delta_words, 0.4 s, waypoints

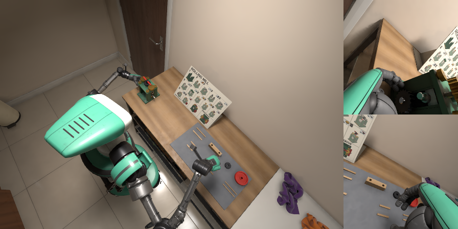R 277 934 180, 0 100 0, 91 0 42, 35, tips 15 22 124, 24 71 126, 7 72 125, -10 40 66, -21 39 60. L -167 1129 868, 59 13 -79, -72 -34 -60, 60, tips 15 -9 125, 24 -84 126, 6 -84 126, -10 -41 66, -21 -39 59. Base. Camera 1187, 7 88 46, 100 -7 0

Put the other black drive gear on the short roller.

R right 0 close 1t500500500i500500500m500500500r500500500l500500500 L left 21 up 17 away 25 open 1t500500500i500500500m500500500r500501500l500500500 B500500500
